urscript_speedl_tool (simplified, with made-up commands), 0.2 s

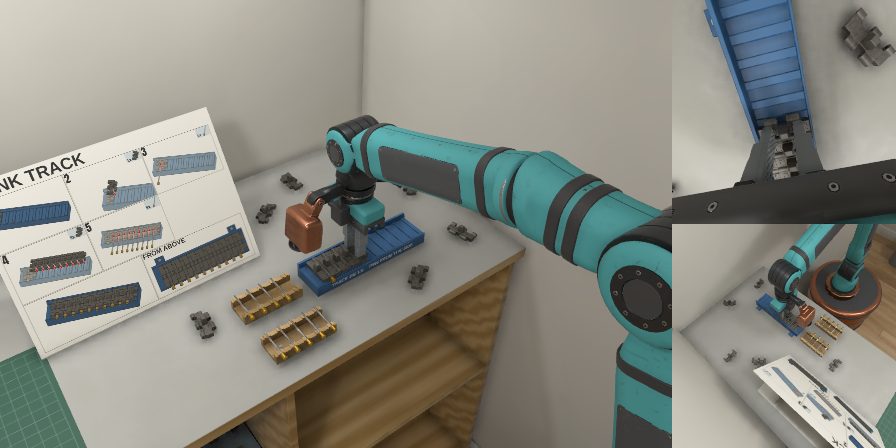R 32 778 877, 0 100 0, 59 0 -81, 22. Camera 824, 0 64 77, 100 0 0

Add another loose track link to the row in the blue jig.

speedl(in_tool([-0.010, -0.042, -0.116, 0.01, -0.30, 0.29]), a=5)
rq_move(204)
